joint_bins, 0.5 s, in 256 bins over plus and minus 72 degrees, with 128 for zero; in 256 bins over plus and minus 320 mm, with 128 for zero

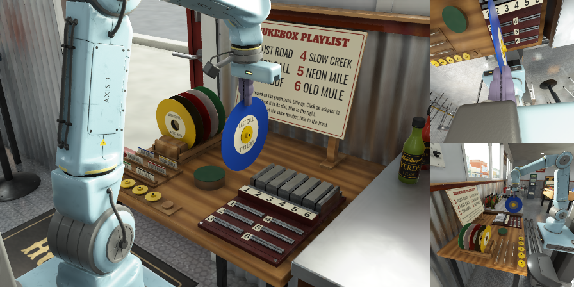R joints -13 9 -16 103 -21 81 -27, 471 -12 312, 0 -1 -100, 0 -100 1, 1. Torso joints 499. Base. Camera -250 -561 647, 67 60 -44, 65 -76 -3

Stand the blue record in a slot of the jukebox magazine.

130 154 126 103 136 128 123 0 127 128 128 128
